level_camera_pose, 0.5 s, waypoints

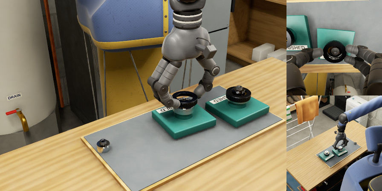R 87 416 717, 1 100 0, -88 0 -48, 52, tips 0 -38 164, 15 36 164, -15 36 165. Camera 494, -1 49 87, 100 3 0
R522604429501600500412500452052t500500500i500500500m500500500

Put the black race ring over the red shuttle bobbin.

R521606429501600500412501452037t500504499i500496499m500497499
